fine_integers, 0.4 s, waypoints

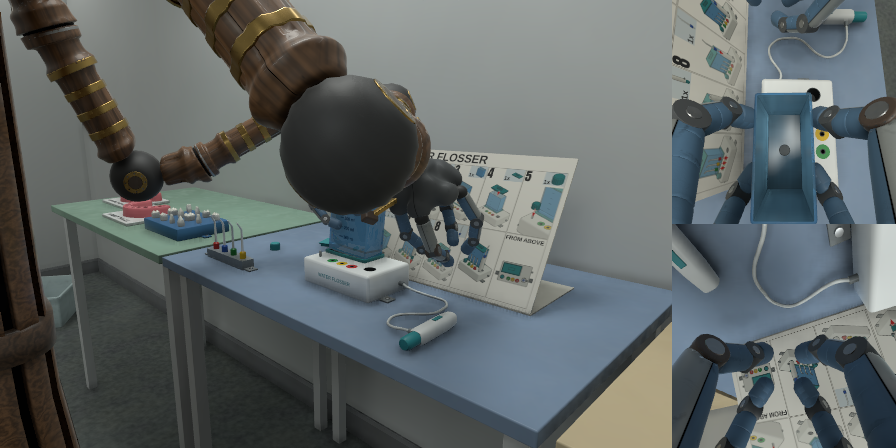R 583 -354 112, 47 -11 -87, 83 40 40, 38, tips 0 -29 179, 29 0 179, 0 29 179, -29 0 179. L 571 -133 145, -5 -54 -84, -68 -59 43, 74, tips 0 47 178, 48 -1 178, 1 -47 178, -47 1 178. Base. Camera -166 -859 365, 66 71 -23, 73 -68 -1
58321,-35448,11176,14825,22034,2461,3802,0,-2867,17890,2855,38,17924,15,2895,17878,-2893,-32,17899,57132,-13315,14454,23905,-9675,2216,7437,0,4716,17794,4782,-81,17784,78,-4681,17788,-4738,105,17764,0,0,0

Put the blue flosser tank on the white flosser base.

58297,-35429,11202,14823,22031,2462,3796,0,-2828,17856,2870,28,17922,27,2910,17875,-2873,-41,17939,56517,-12933,13932,23651,-9815,3065,5910,100,3721,17495,3298,920,17283,-917,-3383,17288,-3436,-899,17366,9,7,2
